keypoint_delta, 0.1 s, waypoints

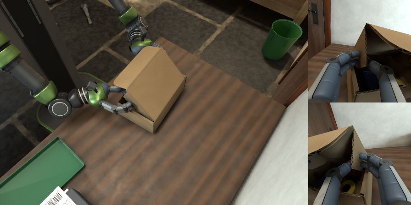R -77 637 383, 95 -3 -30, -29 10 -95, 0, tips 0 -9 145, 12 6 144, -12 7 146. L 33 636 559, 68 -3 -73, -73 -10 -68, 0, tips 0 8 145, 12 -7 144, -12 -8 145. Base. Camera 745, 0 86 52, 100 -1 0

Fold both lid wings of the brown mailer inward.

R498501501501501506499502497t500521488i500490497m500486494 L498501501499501498499501498t500481489i500510497m500515494 B500500500
